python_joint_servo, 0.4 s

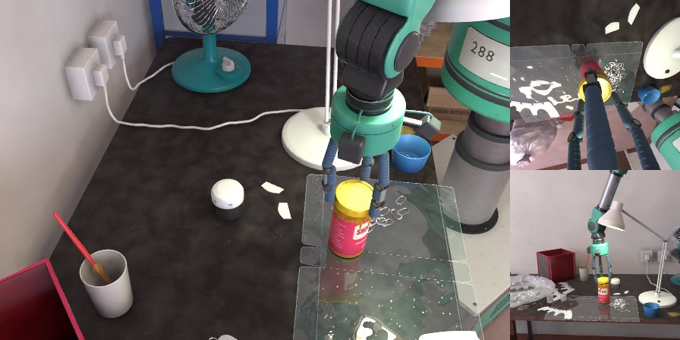R joints -8 22 34 96 -1 34 14, 633 82 144, -10 -3 -99, -8 -100 3, 70. Torso joints 148. Camera 1130 454 756, -44 -58 -68, -79 61 0
arm.servo_j([-0.141, 0.391, 0.590, 1.672, -0.022, 0.590, 0.239])
arm.gripper.move(0.070)
torso.move(0.148)

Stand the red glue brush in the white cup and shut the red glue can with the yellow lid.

arm.servo_j([-0.139, 0.395, 0.592, 1.670, -0.021, 0.586, 0.245])
arm.gripper.move(0.061)
